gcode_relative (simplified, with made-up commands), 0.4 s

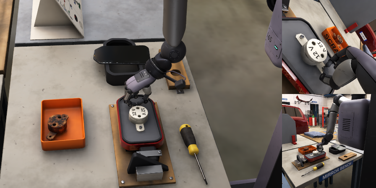R 459 -74 59, 5 1 -100, 99 13 5, 0, tips 16 28 91, 16 44 92, 5 37 56, -8 35 49. Base. Camera 665 871 969, -17 -73 -67, -98 18 6

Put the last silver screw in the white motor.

G91 G1 X0.0 Y0.0 Z0.0 A0.0 B0.0 C0.0 S4.0
M100 (thumb) -0.5 -7.4 1.9
M100 (index) -1.7 6.0 2.2
